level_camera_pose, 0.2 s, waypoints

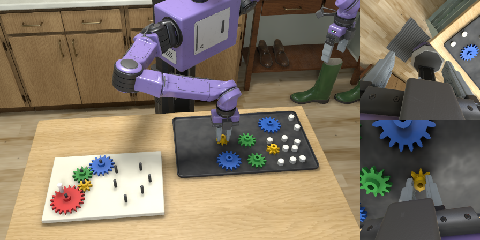R 155 1014 994, 0 100 0, -99 0 -11, 23. L 567 788 1205, 0 100 0, -75 0 -66, 94. Base. Camera 1912, 0 68 73, 100 1 0
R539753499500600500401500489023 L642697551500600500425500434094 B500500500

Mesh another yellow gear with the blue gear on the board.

R539749499500600500401500489000
